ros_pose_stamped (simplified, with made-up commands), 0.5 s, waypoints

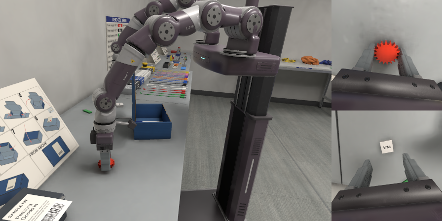R 516 -297 119, -1 1 -100, -19 98 1, 70. L 535 318 25, 0 0 -100, -3 100 0, 53. Base. Camera 463 995 478, -16 -92 -36, -99 15 6
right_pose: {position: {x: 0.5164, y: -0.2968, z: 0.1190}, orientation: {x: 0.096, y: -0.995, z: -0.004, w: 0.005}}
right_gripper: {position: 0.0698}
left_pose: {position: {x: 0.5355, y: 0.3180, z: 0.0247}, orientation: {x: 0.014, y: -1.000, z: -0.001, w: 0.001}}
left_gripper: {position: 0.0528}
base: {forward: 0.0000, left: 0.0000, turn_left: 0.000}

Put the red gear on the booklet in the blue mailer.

right_pose: {position: {x: 0.5161, y: -0.2971, z: 0.1192}, orientation: {x: 0.096, y: -0.995, z: -0.004, w: 0.004}}
left_pose: {position: {x: 0.4732, y: 0.3082, z: 0.0904}, orientation: {x: 0.014, y: -1.000, z: 0.000, w: 0.003}}
left_gripper: {position: 0.0454}
